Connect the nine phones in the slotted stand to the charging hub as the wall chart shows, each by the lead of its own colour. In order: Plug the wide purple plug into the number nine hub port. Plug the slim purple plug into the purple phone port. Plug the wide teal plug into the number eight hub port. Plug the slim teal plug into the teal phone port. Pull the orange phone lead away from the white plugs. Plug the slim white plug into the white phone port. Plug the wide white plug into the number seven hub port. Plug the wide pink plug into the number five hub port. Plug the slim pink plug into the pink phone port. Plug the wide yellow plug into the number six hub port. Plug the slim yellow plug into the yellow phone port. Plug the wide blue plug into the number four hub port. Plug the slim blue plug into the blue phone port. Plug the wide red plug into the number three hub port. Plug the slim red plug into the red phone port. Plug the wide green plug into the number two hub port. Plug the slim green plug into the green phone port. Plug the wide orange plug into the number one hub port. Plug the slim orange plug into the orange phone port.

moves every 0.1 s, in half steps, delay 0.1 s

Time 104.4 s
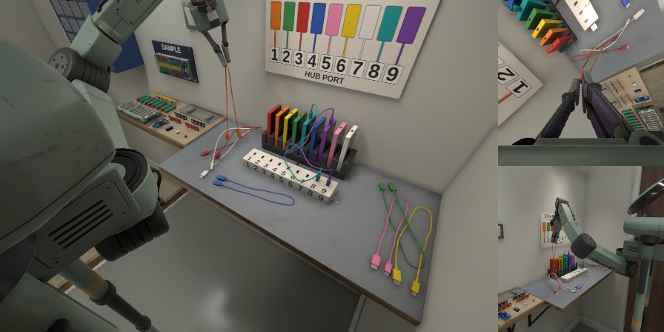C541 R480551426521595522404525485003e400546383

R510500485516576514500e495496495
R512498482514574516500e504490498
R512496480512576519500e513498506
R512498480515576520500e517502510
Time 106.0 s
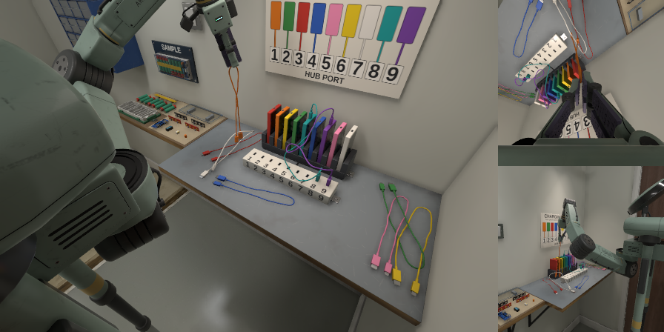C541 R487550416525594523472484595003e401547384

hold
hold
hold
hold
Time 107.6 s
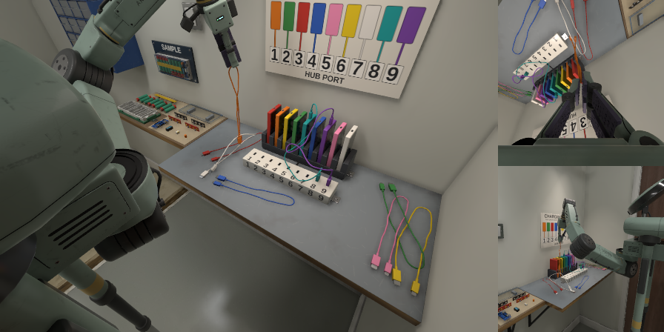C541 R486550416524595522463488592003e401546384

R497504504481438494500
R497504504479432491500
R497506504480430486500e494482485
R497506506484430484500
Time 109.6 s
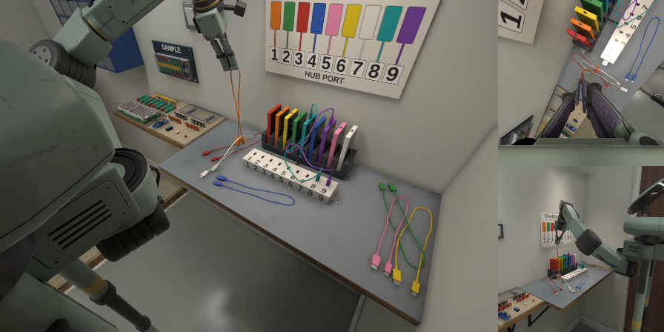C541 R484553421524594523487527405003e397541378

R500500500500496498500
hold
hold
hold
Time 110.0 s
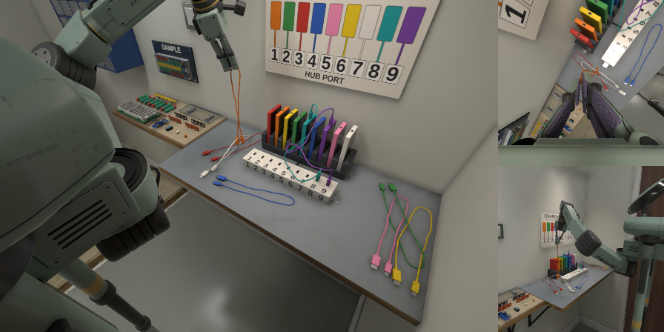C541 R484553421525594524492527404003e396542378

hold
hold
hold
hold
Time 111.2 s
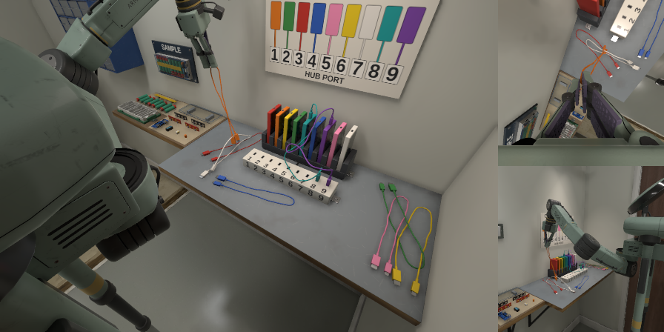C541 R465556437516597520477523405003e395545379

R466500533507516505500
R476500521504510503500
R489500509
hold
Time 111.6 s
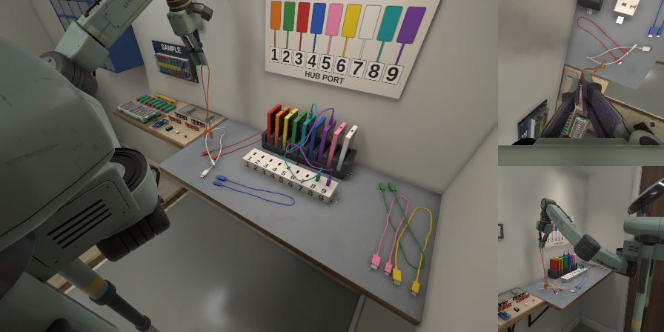C541 R459556444515597521466525409003e394546379

hold
hold
hold
hold
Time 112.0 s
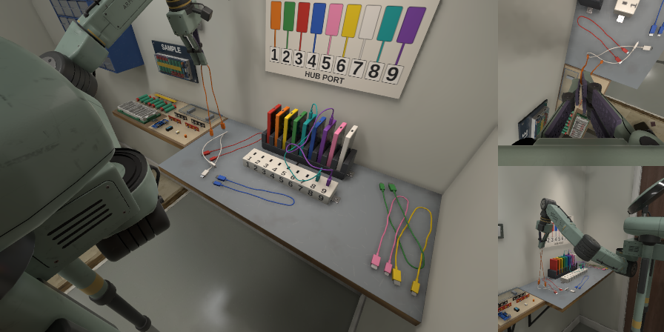C541 R459556444515597521466525409003e394546379

hold
hold
hold
hold
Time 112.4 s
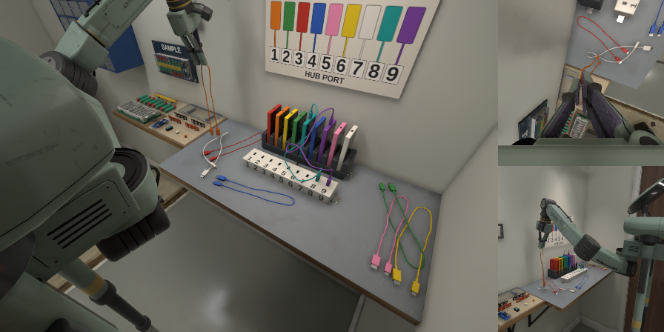C541 R459556444515597521466525409003e394546379

hold
hold
hold
hold
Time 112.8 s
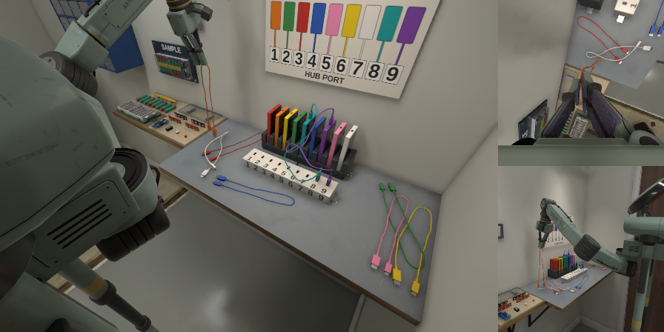C541 R459556444515597521466525409003e394546379

hold
hold
hold
hold
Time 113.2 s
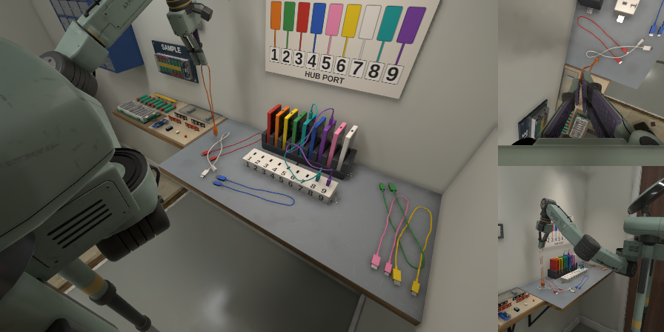C541 R459556444515597521466525409003e394546379

hold
hold
hold
hold
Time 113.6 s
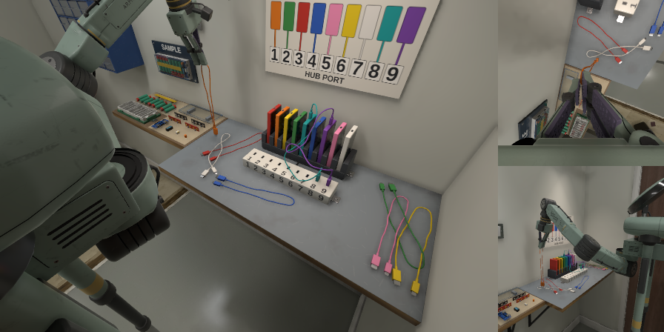C541 R459556444515597521466525409003e394546379

hold
hold
hold
hold
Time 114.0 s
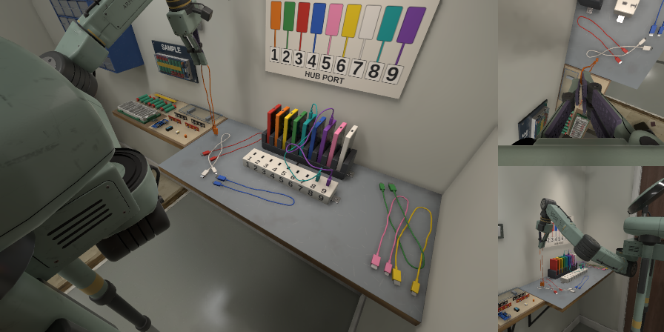C541 R459556444515597521466525409003e394546379

hold
hold
hold
hold
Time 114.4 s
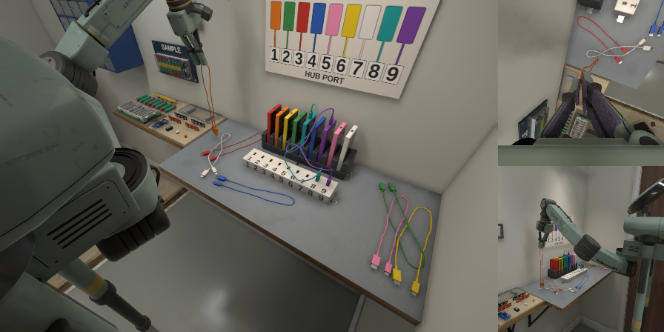C541 R459556444515597521466525409003e394546379

hold
R511504523501506504500
R522508546503512508500
R535516568505516511500
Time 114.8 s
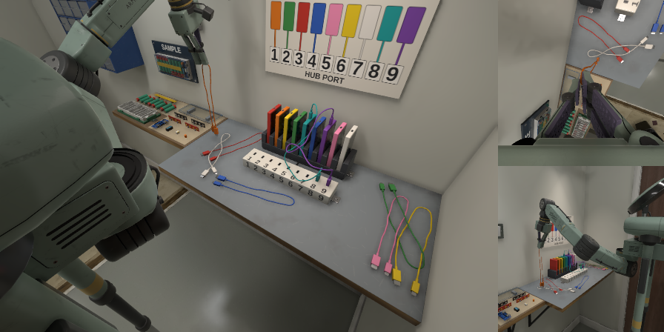C541 R460557447514597521463525410003e395546380

R538518578508516513500e571492533
R533522568504516514500e568494528
R525526551500512512500e555500523
R507540521491508509500
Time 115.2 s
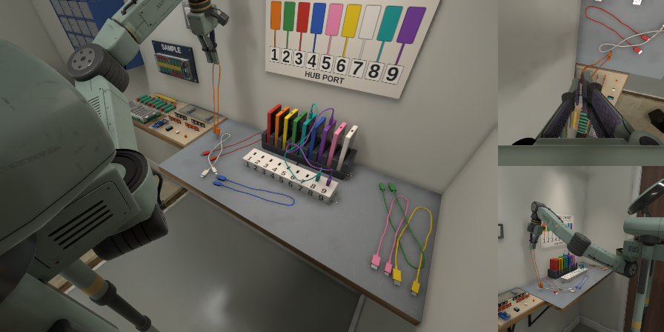C541 R468561461507597521451522416003e410545388

R489554491483504508500
R467562460481500506500
R449562434481500506500e429532481
R439556419484500504500e410512461
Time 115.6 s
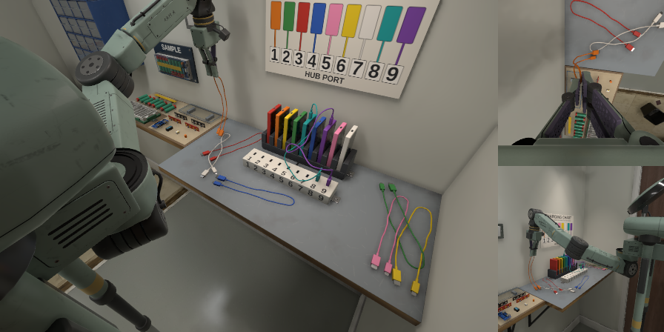C541 R464573457502599510448510415003e411550390

R437554413488500502500e405506450
R439554415490500501500e411514447
R439558417490500501500e416514442
R442568423e421510435
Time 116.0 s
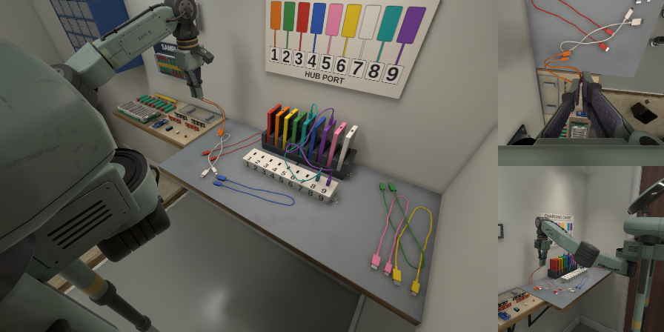C541 R451585439500600503448503415003e391553380

R446576426494500501500e425520437
R451584432e432538442
R454590437e439546445
R459594445e447552450
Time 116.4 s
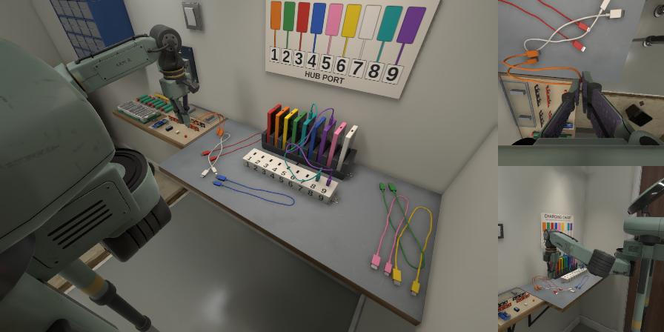C541 R439602424500600501448500415003e375558367

R464592454e456550455
R473588463e465546462
R483574474e476536473
R485552480
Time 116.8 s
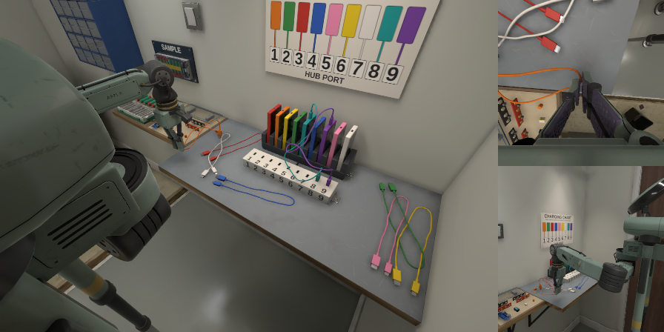C541 R433621415500600500448500415003e365569357

R488530481
R493512489
hold
hold
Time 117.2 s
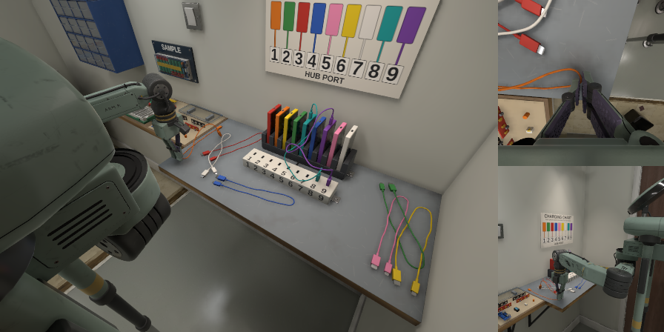C541 R430627412500600500448500415003e362573353

hold
R500500500
hold
hold
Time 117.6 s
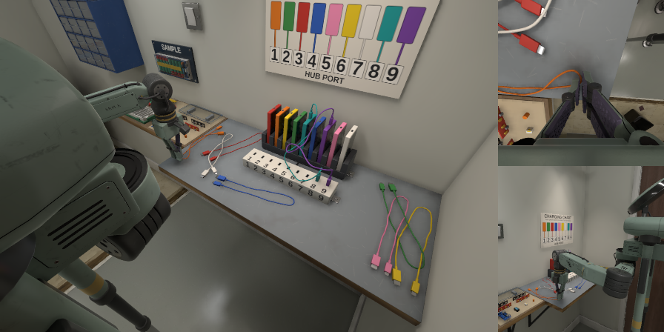C541 R430627412500600500448500415003e362573354

hold
hold
R500500500500500500510
R500500500500500500509
hold
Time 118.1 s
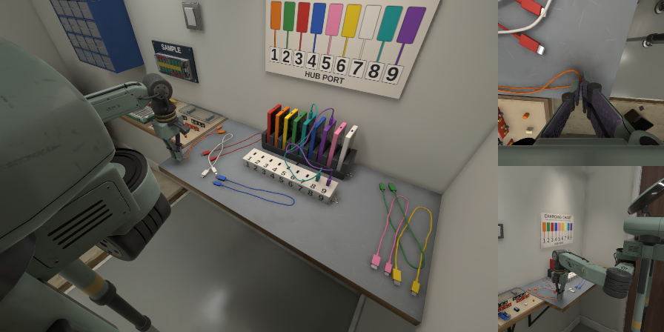C541 R430627412500600500448500415004e362573354

hold
R500498500
R500480500
R500456500
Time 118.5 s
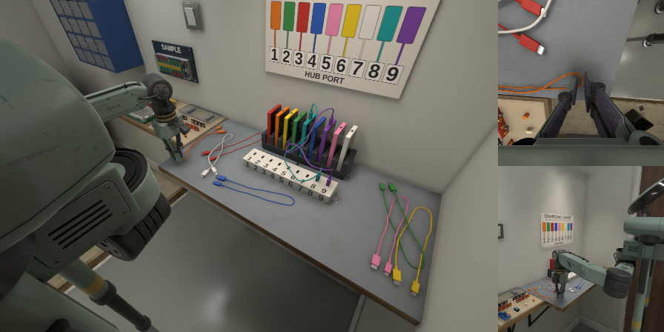C541 R430627412500600500448500415012e362573354

R500430500
R500414500e508456499
R502420500500508500500e510458501
R508444497500520500500e509474505
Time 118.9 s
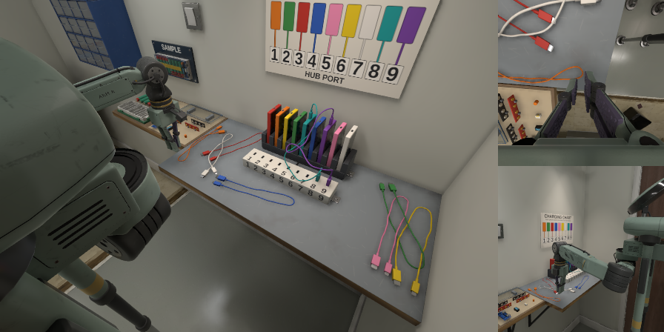C541 R430613412500600500448500415012e363566353

R515470494498540500500e508468501
R521492491498558500500e508476503
R525504489500574500500e505504511
R529508488500582500500e504522520
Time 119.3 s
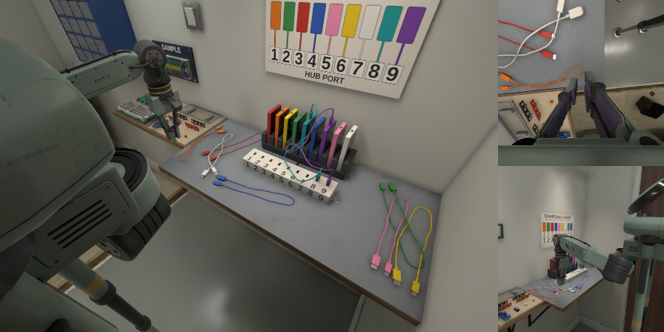C541 R433605411500600500426500432012e365560354

R531508488500584500500e508498513
R531508488500584500500e510494513
R529506488500584500500e508510519
R529508488500582500500e508512519
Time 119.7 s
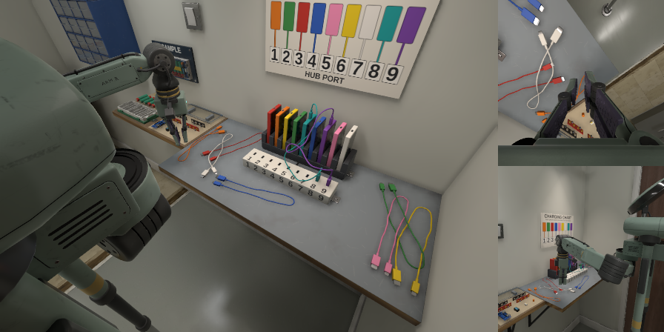C541 R440607408500600500401500489012e367561357

R531508488500586500500e510494513
R530508486500584500500e512498517
R529508488498582500500e511518525
R529508488498584500500e511514523
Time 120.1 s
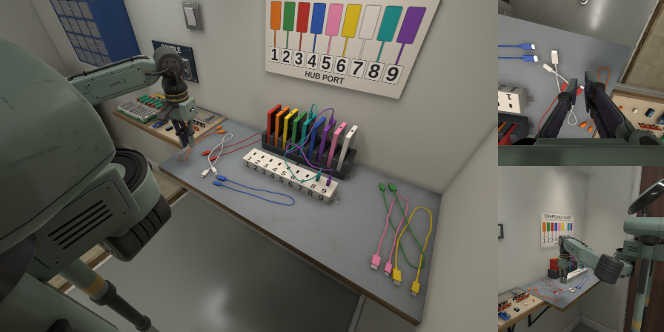C541 R446608405500600501413499549012e369562361

R531508488500586500500e512498517
R530508486500586500500e512498517
R529508486500584500500e513516523
R531508488500586500538e513524527
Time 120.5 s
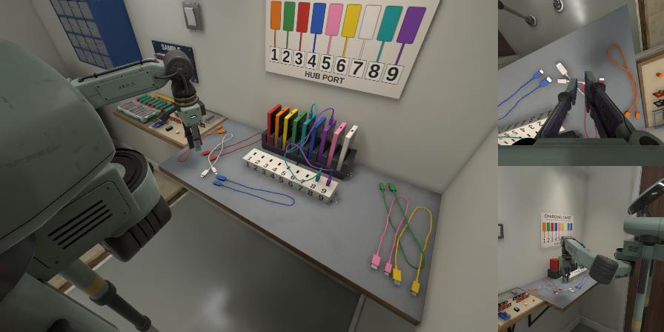C541 R452610403499600500458500591012e372563365

R531508488500586500500e514498518
R529508488500584500500e514492514
R529508486500584500500e515510520
R529510488498586498500e517526526
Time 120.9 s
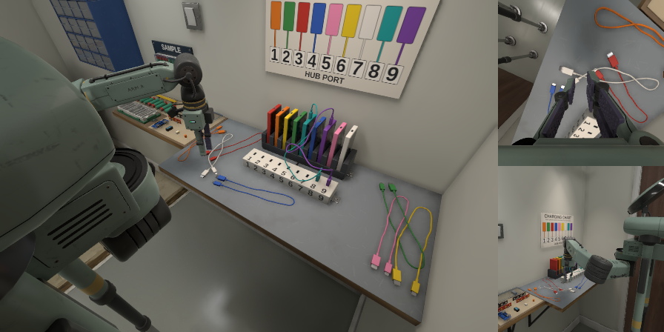C541 R459612400499600501520500598024e375565370

R521514491498582500500e511524521
R513518494500578500500e507500507
R509520495500568500500e500498502
R504516498500554500500e501512504
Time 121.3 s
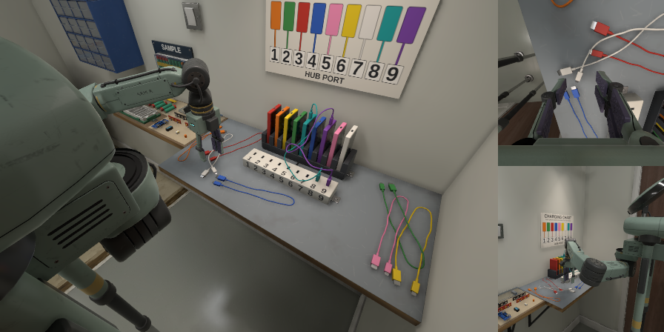C541 R464615398500600500573500568050e378568374

R502514500500542500500e499518504
R500510502500528500500
R500506500500514500500
hold
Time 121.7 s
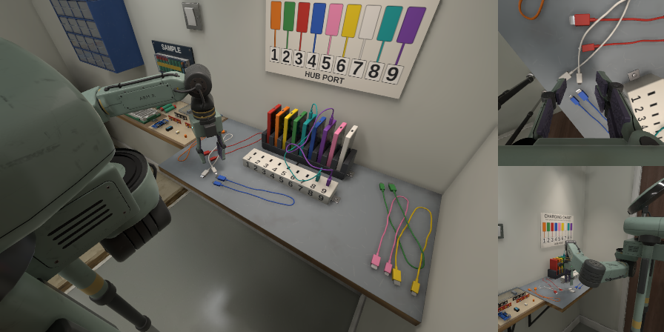C541 R464618398500600500591500541050e378570375

hold
hold
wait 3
R503516490500496500470
R506532481500492500500
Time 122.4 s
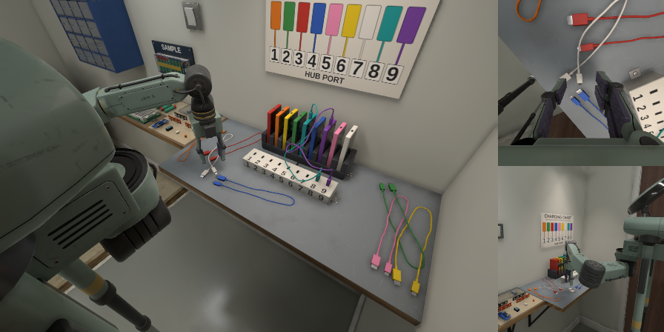C541 R464618398500600500592500540050e378571375

R506542481500492500500
R504542485500494500500
R498530500
R492518513
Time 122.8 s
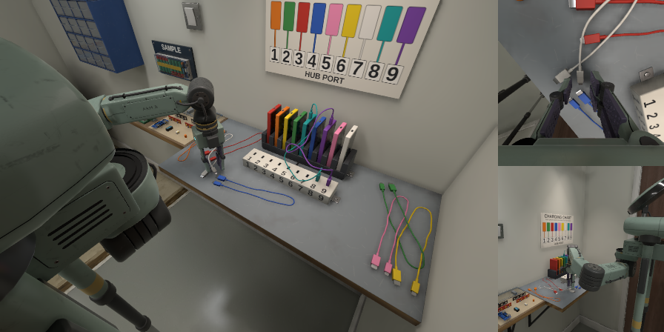C541 R465626394500600500590500545027e378575375

R489508522e491502493
R487510524e493500493
R490510519
R493510511502500500490
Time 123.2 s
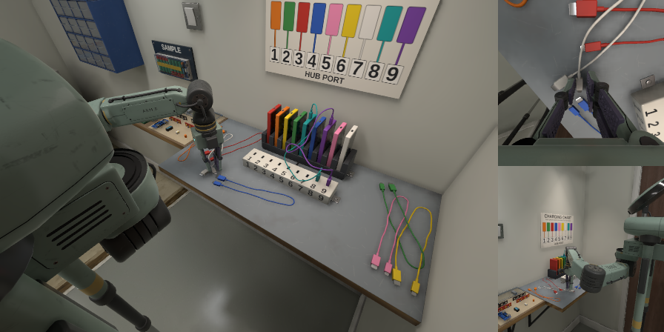C541 R463628397500600499589500545020e377575374

R498510502
hold
hold
hold
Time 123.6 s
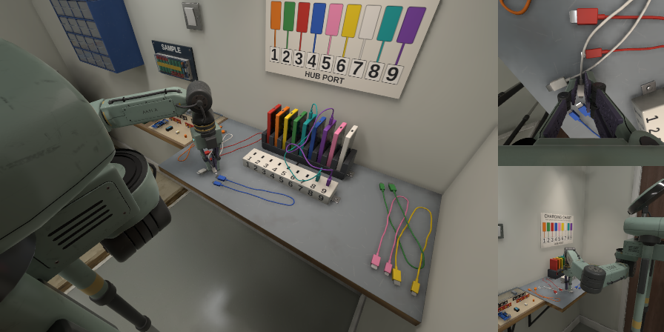C541 R463629399500600500589500545012e376576374

hold
R500484498500494500497
R500468498502486502500
R502456500507466505500
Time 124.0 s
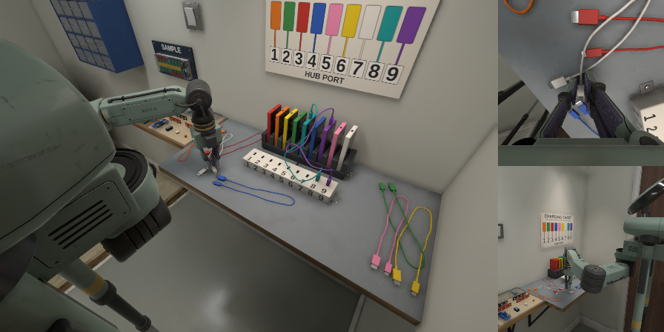C541 R462626399499600501587500549012e376574374

R508458499511448509500e519442508
R525466491514434512500e541428523
R544476480512426515500e567424538
R553486475510422517500e589428547
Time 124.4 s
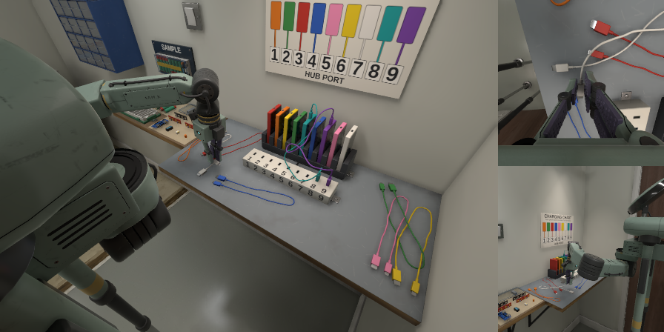C541 R466619397491599507562500578012e381564376

R557490475508420519500e603432547
R557490475506422519500e606442541
R559488472503420520500e605458537
R561488472498420518500e596494540
